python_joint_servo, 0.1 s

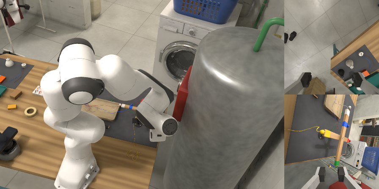R joints -4 -12 -57 158 54 46 -40, 325 -616 167, 61 39 -69, 65 26 72, 24. L joints -64 66 84 97 -67 78 -189, 722 419 227, 6 -2 -100, -62 -79 -2, 80. Camera -525 -776 1218, 68 17 -72, 32 -95 7
right.servo_j([-0.069, -0.215, -0.994, 2.761, 0.943, 0.810, -0.693])
right.gripper.move(0.024)
left.servo_j([-1.124, 1.156, 1.464, 1.686, -1.177, 1.366, -3.294])
left.gripper.move(0.080)

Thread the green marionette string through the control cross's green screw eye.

right.servo_j([-0.030, -0.156, -1.108, 2.772, 1.242, 0.918, -0.700])
